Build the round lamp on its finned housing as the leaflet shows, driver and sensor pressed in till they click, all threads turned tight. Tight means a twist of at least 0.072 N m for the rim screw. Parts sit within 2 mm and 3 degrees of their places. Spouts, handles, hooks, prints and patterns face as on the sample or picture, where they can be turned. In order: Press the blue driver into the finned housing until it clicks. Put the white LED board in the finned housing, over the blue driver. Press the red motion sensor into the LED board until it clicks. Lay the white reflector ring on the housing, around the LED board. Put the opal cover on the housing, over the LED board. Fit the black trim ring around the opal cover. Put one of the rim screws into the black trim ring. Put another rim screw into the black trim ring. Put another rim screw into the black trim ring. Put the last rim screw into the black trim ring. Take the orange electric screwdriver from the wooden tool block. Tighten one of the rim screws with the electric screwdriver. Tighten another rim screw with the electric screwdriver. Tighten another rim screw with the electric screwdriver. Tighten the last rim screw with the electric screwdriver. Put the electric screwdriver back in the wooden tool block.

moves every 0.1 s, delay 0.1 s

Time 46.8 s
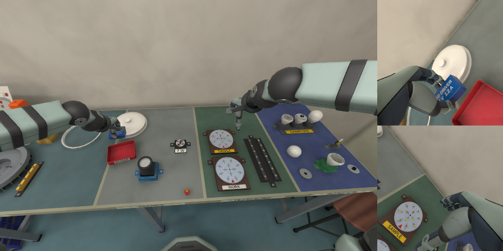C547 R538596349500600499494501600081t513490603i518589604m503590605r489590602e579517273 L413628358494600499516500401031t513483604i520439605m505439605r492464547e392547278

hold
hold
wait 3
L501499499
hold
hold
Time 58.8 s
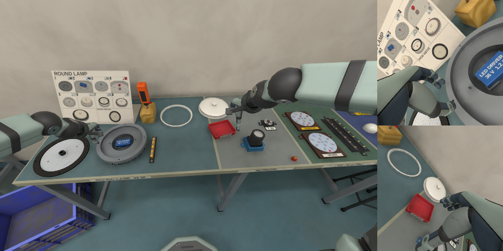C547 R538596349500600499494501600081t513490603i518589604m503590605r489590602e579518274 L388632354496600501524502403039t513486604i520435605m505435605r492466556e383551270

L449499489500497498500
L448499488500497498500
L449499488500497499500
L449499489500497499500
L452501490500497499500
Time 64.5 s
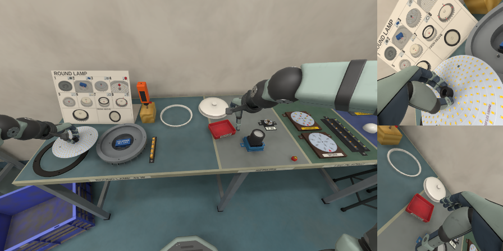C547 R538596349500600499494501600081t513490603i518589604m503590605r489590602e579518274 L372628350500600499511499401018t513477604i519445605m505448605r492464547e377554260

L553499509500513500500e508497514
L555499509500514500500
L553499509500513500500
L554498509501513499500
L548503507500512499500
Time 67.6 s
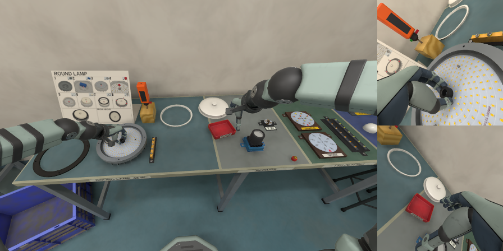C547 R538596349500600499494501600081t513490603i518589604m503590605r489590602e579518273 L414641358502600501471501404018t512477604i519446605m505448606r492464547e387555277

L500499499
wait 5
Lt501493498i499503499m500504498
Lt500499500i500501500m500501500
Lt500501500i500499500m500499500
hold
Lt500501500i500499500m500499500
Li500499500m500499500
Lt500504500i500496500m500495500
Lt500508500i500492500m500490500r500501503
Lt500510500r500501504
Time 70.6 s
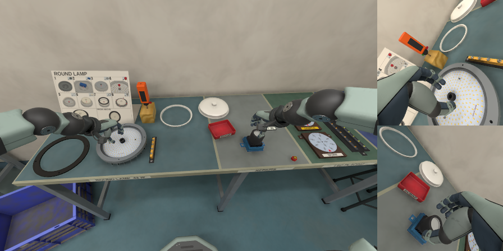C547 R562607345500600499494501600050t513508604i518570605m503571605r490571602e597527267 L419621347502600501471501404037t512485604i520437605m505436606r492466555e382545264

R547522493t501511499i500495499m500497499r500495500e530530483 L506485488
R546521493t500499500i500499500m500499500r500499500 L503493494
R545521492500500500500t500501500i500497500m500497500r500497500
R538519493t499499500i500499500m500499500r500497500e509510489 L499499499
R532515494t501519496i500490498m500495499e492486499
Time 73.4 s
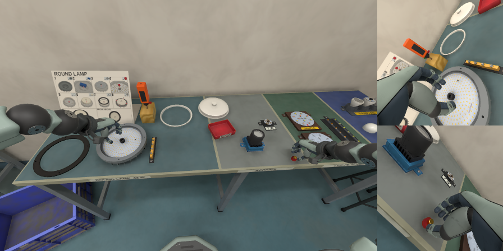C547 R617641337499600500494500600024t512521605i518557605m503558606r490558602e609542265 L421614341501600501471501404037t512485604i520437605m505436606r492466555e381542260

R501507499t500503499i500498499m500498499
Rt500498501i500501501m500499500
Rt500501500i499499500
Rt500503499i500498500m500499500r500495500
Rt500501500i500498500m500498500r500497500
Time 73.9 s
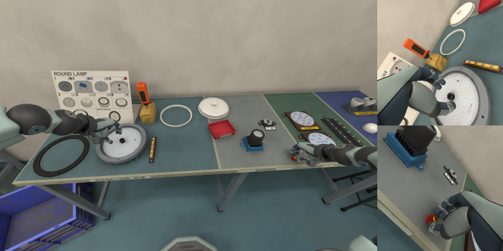C547 R617645337499600500494500600019t513524604i517556605m503556605r490557602e610545266 L421614341501600501471501404037t512485604i520437605m505436606r492466555e381542260

Rt500503500i500496500m500496500r500495500
Rt500502501m500496500r500495500
Ri500496500m500496500r500495500
Rt500503500i500496500m500496500r500495500
Rt500504500i500496500m500496500r500495500
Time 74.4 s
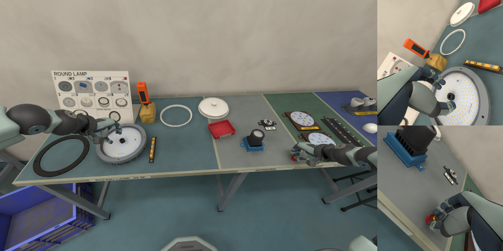C547 R617645337499600500494500600011t513527605i518551605m504551605r490549602e610545266 L421614341501600501471501404037t512485604i520437605m505436606r492466555e381542260

Rt500505500i500496500m500501500r500495500
Rt499500500i500495500m500501500r500495500
R500500499t500503499i500499499m500498499r500498500
Rt500507497i500497498m500496499
Rt501506498i500499499m500497499
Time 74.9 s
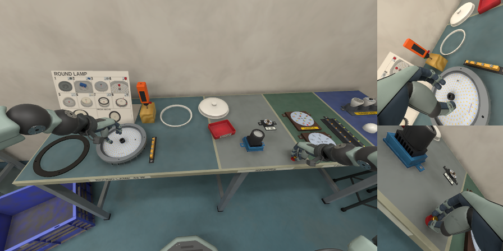C547 R617645337499600500494500600009t513528605i518548606m503550605r490543602e610545266 L421614341501600501471501404037t512485604i520437605m505436606r492466555e381542260

hold
Rt500504499i500497499
Rt500505499
hold
Ri499497499
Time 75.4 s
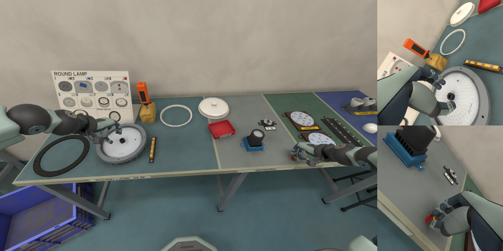C547 R617645337499600500494500600008t513529604i518549605m503550605r490544602e610545266 L421614341501600501471501404037t512485604i520437605m505436606r492466555e381542260

R499498499 L501499499
R499493499i499496499m500497499 L505499498500499497500
R499486499t500506498i500497499 L509499496499498493500
R496478499t500504499 L515499494499498488500
R491473498500500502500e489480498 L520499493499498485500
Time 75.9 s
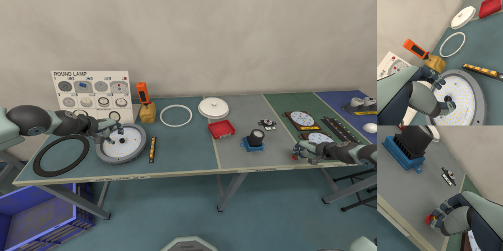C547 R617641337499600500494500600006t513530604i518549605m503548605r490544602e609543265 L424613340509600500473502404037t512485604i520437605m505436606r492466555e380543259

R478477496499500509500e489482500 L522499492498497483500
R464483495499499515500t501504499e489485503 L524499492498497482500
R458488495499500518500e489489506 L525499492498497482500
R458490494499500519500e491492507 L524500492498497483500
R457490494499500519500i499496499e495496504 L524500492498498483500
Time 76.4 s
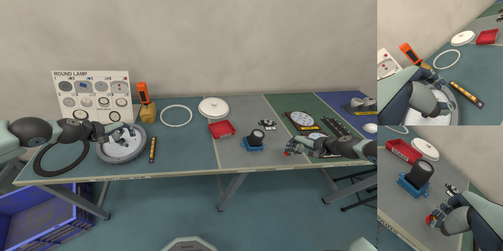C547 R600631336476597498494500600006t513530604i518549605m503548605r490544602e603534265 L439613337540592497480506402037t512485604i520437605m505436606r492466555e377549257

R457490494499500518500e500499500 L524499492498498482500
R457490494499500518500e499501502 L525500492498497482500
R457490494499500519500e501503502 L525499492498497482500
R457491494499499519500 L525500492498497482500
R457490494499499519500 L525500492498497483500
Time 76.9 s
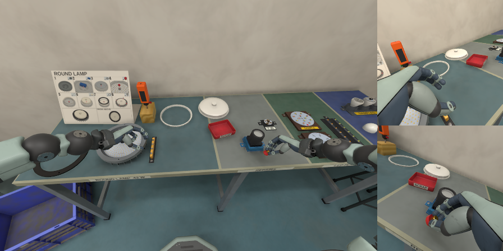C547 R576626333445583496494501600006t513530604i517549605m503548605r490544602e602533266 L454612333567574497487507401037t512485604i520437605m505436606r492466555e375556257

R457491493499500518500 L525500492499497483500
R457491493499500518500 L525500492499497482500
R458491494499500518500 L525501492498497482500
R457491494499500519500 L526501491498498483500
R457491494499500519500 L526501492498498483500
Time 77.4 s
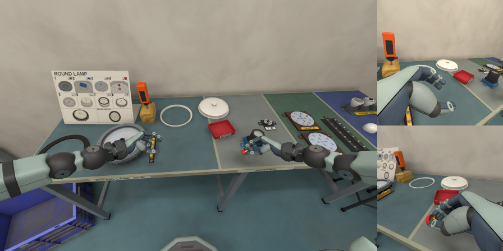C547 R551620330420560494494501600006t513530604i517549605m503548605r490544602e607539266 L468612329588548499495506400037t512485604i520437605m505436606r492466555e375563262

R457491494499500518500 L525501492498497482500
R456492494498500518500 L526501491498497482500e509524520
R456492494499500518500 L526500491498497482500e511527522
R457492494499500518500 L525500492498497483500
R457491494499500518500 L524501492498497484500
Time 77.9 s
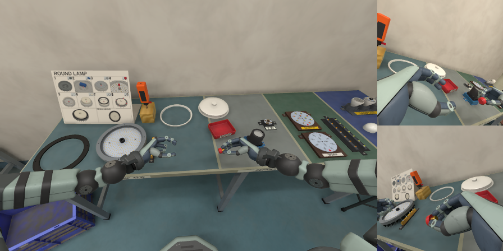C547 R527615327404529493493501600006t513530604i517549605m503548605r490544602e610554271 L483611325599517502502502400037t512485604i520437605m505436606r492466555e379574272

R459492494499500517500t502506498 L520501494499498487500
R463493495499501515500t502505499i500496499 L514500495500498491500
R472495495499501511500 L506499497500499495500
R481497496500500508500t501504499
R491498497 L500499498
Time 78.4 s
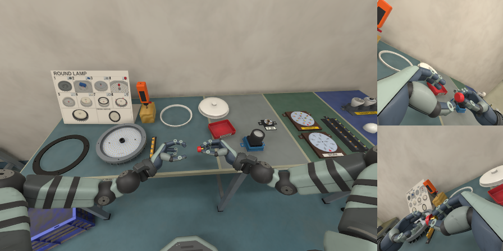C547 R508611324400502493493501600006t513530604i517549606m503548605r490544602e604568286 L491611323600500505505499400037t512485604i520437605m505436606r492466555e386585279

hold
hold
R500500499t500504499
Lt500499500i500502500m500503499
L504500500500499500500i500501500m500502499
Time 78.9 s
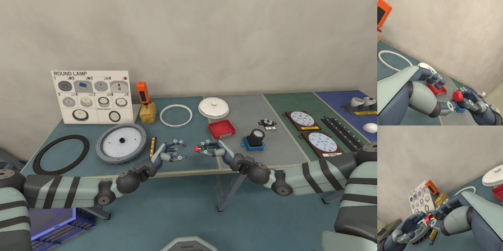C547 R506610324400500493493501600006t513530604i517549606m503548605r490544602e602570288 L491611323600500505505499400037t512485604i520437605m505436606r492466555e386585280

Ri500497499 L509500500500498499500t501494500i500503500m500504499r500500499
Rt501505499i500496499 L513499500500497499500t500498500i500501500m500501500r500500501
L515499500500497499500t500497500i500502500m500501500r500499500
L514500500500498500500t500501500i501500500r500500501
L512500500
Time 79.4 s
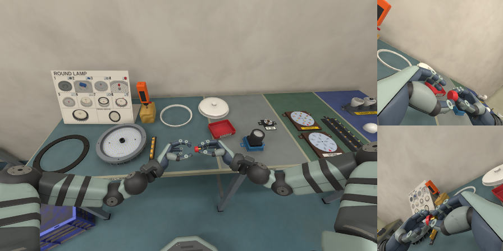C547 R506611324400500493493501600006t513530605i518549606m503548605r490544602e602570288 L497611323600498509509499400030t513482604i520439605m505439605r492466555e391588284

L510499499i500499500
L509499499
hold
hold
L500500499
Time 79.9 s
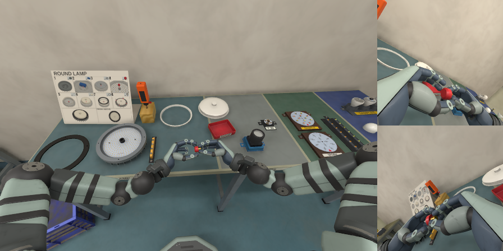C547 R506610324400500493493501600006t513530605i518549606m503548605r490544602e602570288 L501611324600499510510499400031t513483604i520439605m505439605r492466556e395590287

Lt500497500i500504500m500503500
L500499499t500496500i500505500m500504500
Lt500496500i500505500m500504500
Lt500496500i500505500m500504500
Lt500497500i500505500m500504500
Lt500497500i500505500m500504500
Lt500496500i500505500m500504500
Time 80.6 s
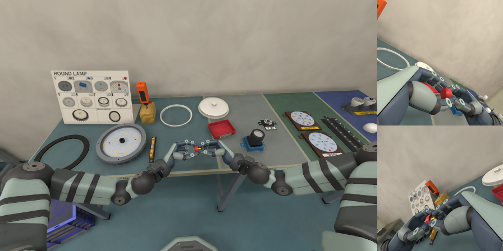C547 R506610324400500493493501600006t513530605i518549606m503548605r490544602e602570288 L501611324600499510510499400020t513478604i520446605m505445605r492466556e395590287

Lt500501500i500501500m501500500
Lt500496499i500502499m500501499r500500499
Lt500492497i499504498m500503498r500500498
Lt501488497i499506498m500505498r500500497
Lt501490497
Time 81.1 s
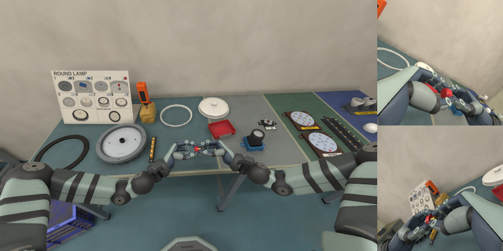C547 R506610324400500493493501600006t513530605i518549606m503548605r490544602e602570288 L501611324600499510510499400018t513477604i520447606m505446605r492466555e395590287

Lr500500498
Lr500500498
Lr500500498
Rt502505498 Lr500500498
hold
Rt501502499i500498499 Lr500500498
Rt499500500i500499500
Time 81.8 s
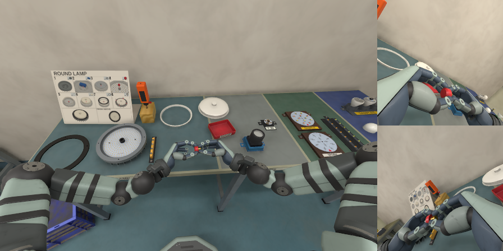C547 R506610324400500493493501600006t513530604i518549606m503548605r490544602e602570288 L501611324600499510510499400016t513475604i520448605m505447605r492466550e395590287

Rt499499500i500501500m500501500r500501500
Ri500501500 Lr500499498
Rt500499500i500502500m500502500r500502500
Rt500499500m500502500r500502500
Rt500495500i500505500m500505500r500506500
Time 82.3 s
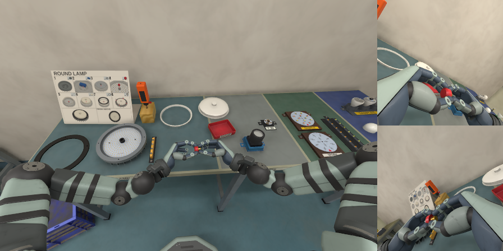C547 R506610324400500493493501600009t512528605i518550606m503549605r490545602e602570288 L501611324600499510510499400016t513475604i520448605m505447605r492465548e395590287

Rt500492500i500508500m500509501r500511500 Lr500499499
Rt500491500i500509500m500511501r500514500
Rt500491500m500507500r500511500
Rt500496500
hold
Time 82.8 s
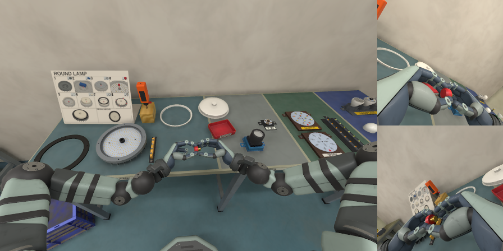C547 R506610324400500493493501600028t512519605i518560606m503560605r490558602e602570288 L501611324600499510510499400016t513476604i520448605m505447605r492464547e395590287

hold
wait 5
R503499499
R509499499
R516499500
R523499500
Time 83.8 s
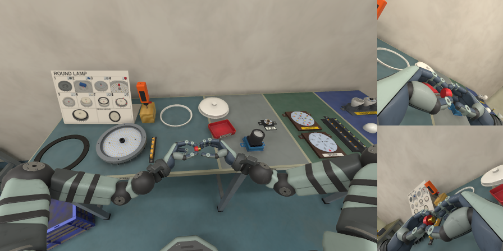C547 R509610324400500493493501600030t512518605i518561606m503560605r490561602e603569287 L501611324600499510510499400016t513476604i520448605m505447605r492464547e395590287

R524499500
R519499500
R511499500
R505499500
hold
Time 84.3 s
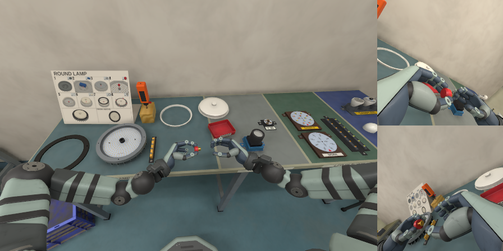C547 R519610325400500493493501600030t512518605i518561606m503560605r490561602e609567279 L501611324600499510510499400016t513476604i520448605m505447605r492464547e395590287

Lt502490498m499505498r500499500
hold
R501499498500500499500 L496500500500500501500
R505498498501499495500 L489501503501501505500
R511498499502498491500 L480501506501501510500
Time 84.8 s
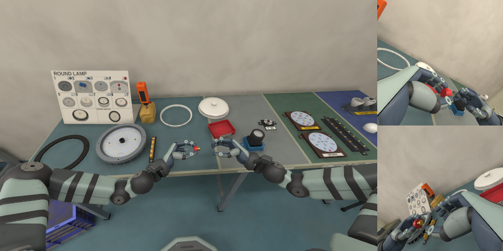C547 R519610325400501493493501600030t512518605i518561606m503560605r490561602e609567278 L500611324600500510510499400016t514476604i520448605m504447604r492463547e394589287

R516498499503498487500 L472502510501502515500
R518498498503498485500 L468503511501503517500
R520498498503498483500 L465503513501503518500e478468476
R520498498503498483500 L464503513500502519500
R520498498504498482500e496469485 L463503513500502519500
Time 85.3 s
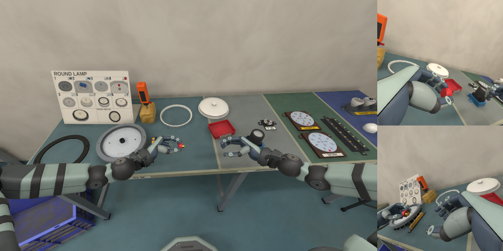C547 R529611325404528490489498599030t512518605i518561606m503560605r490561602e613556268 L484614331596529505505503400016t514475604i520448605m504447604r492463547e384574278

R520498498504498482500 L465504513501503519500
R520498499503498483500 L466503513501503519500
R520498499503498483500e480463500 L466503513501502519500
R520498498503497483500e474461504 L466504513501502519500t500490497i499506498
R519498498504497483500e472465504 L466504513500503519500
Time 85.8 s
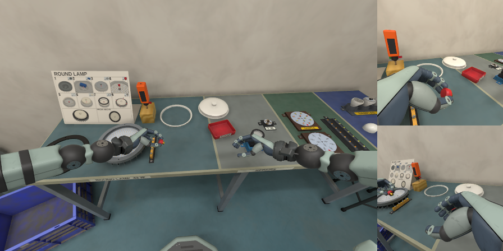C547 R541612325419558490485496599030t512518605i518561606m503560605r490561602e607538263 L464618338580561502498506400016t514475604i520448605m504447604r492463547e378562269

R520499499504498482500e470468504 L466504513500503519500
R520499498503498483500e469471505 L467504512501503519500
R520499498503498483500e468475506 L467504512501503519500
R520499498504498483500e468477507 L467504513501502520500
R520499498504498483500e467480508 L467504513501502520500
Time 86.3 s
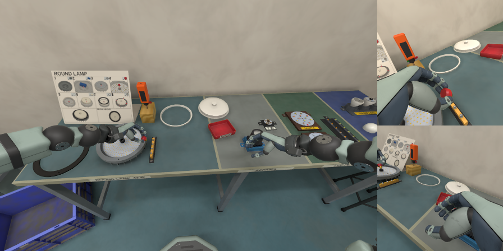C547 R553612324443581491479496598030t512518605i518561606m503560605r490561602e591521265 L445621346554584499491505401016t513476604i520448605m504447604r492463547e380554267

R520500498503498483500e467483508 L468505513501503519500
R520500498503498483500e466487509 L468506512501503519500
R520499498503498482500e466489510 L467505513501502519500
R520500498503498482500e469492508 L467505512501502519500
R519500498503498483500e476494505 L470508511501502517500
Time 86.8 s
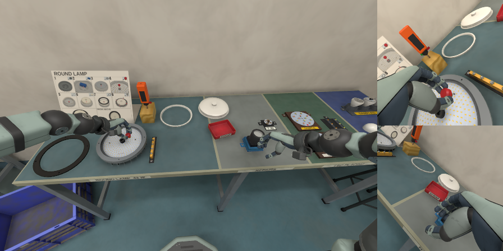C547 R565612324473596495474498597030t512518605i518561606m503560605r490561602e573512268 L426625353520598499485502401016t513476604i520448605m504447604r492463547e385547271

R519500498503498484500 L472513511501502516500
R517500498503498486500 L480516508501502512500
R514501498502499489500 L490517503
R508500498501499493500 L497512500500500501500
L499505499
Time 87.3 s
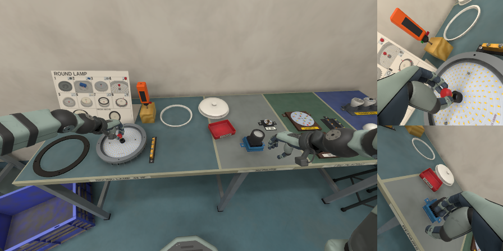C547 R575613324498600499471500596030t512518605i518561606m503560605r490561602e563510269 L414633358500600500481500402016t513476604i520448605m504447604r492463547e390547276

Lt499490497m501504499
hold
hold
L501499499
hold
